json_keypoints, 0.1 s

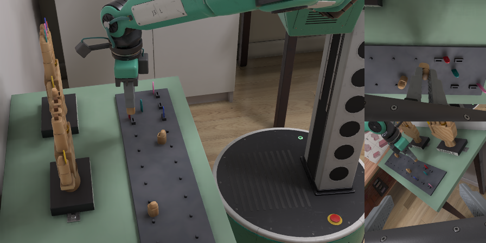R 457 8 261, 31 77 -55, 75 -56 -36, 110. L 544 342 89, 0 1 -100, -6 -100 -1, 11. Base. Camera 515 1314 787, -7 -78 -62, -100 9 0
{"right": {"points": [419.3, -84.8, 327.6, 408.1, 44.2, 284.7, 505.3, -28.3, 238.0]}, "left": {"points": [543.6, 341.7, 209.1, 543.0, 327.1, 89.0, 544.8, 357.6, 89.2]}, "base": [0.0, 0.0, 0.000]}

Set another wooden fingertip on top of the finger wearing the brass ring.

{"right": {"points": [419.4, -85.0, 327.5, 408.2, 44.1, 284.6, 505.4, -28.4, 237.9]}, "left": {"points": [552.7, 356.6, 258.3, 554.5, 347.2, 138.3, 551.1, 366.9, 138.4]}}
